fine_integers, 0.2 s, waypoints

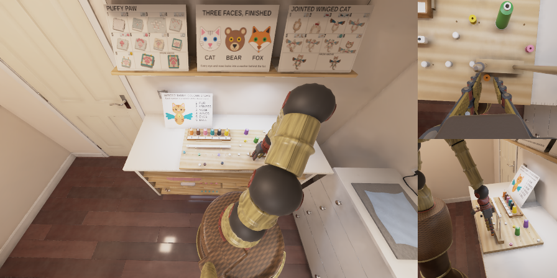R 303 -402 940, 15 -7 -99, -44 -90 0, 31. Base. Camera 39 149 1812, 52 -30 -80, -50 -87 0
30323,-40232,94039,30133,-6950,2578,3058,0,0,0

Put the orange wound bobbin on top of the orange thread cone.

30456,-40215,93089,30129,-6947,2591,3059,14,-8,0
